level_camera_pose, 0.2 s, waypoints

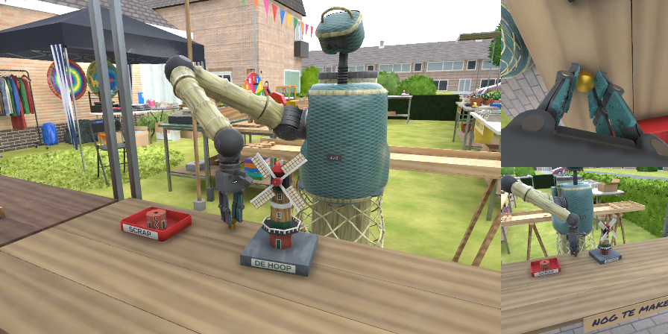R -67 394 930, 0 100 0, -85 0 -52, 25. Camera 437, -1 25 97, 100 2 0
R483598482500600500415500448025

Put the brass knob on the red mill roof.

R484589481500600499424500436015
